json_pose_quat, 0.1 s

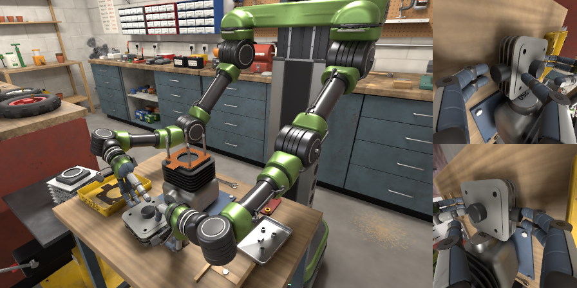R 693 -190 58, 7 55 -83, -11 -82 -56, 105, tips 0 -86 141, 12 36 147, -12 36 147. L 714 -44 40, -9 -69 -72, -10 -71 69, 55, tips 0 37 146, 12 -36 145, -12 -36 145. Base. Camera 1027 395 549, -70 -56 -44, -61 79 -4
{"right": {"position": [0.693, -0.190, 0.058], "rotation": [0.290, -0.955, 0.062, -0.020], "gripper": 0.105, "thumb": [0.000, -0.086, 0.141], "index": [0.012, 0.036, 0.147], "middle": [-0.012, 0.036, 0.147]}, "left": {"position": [0.714, -0.044, 0.040], "rotation": [0.374, 0.925, -0.061, -0.023], "gripper": 0.055, "thumb": [0.000, 0.037, 0.146], "index": [0.012, -0.036, 0.145], "middle": [-0.012, -0.036, 0.145]}, "base": [0.000, 0.000, 0.000]}

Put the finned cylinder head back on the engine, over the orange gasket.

{"right": {"position": [0.694, -0.187, 0.074], "rotation": [0.338, -0.939, 0.061, -0.023], "thumb": [0.000, -0.085, 0.141], "index": [0.012, 0.036, 0.146], "middle": [-0.012, 0.036, 0.146]}, "left": {"gripper": 0.056, "index": [0.012, -0.036, 0.146], "middle": [-0.012, -0.035, 0.146]}, "base": [0.000, 0.000, 0.001]}
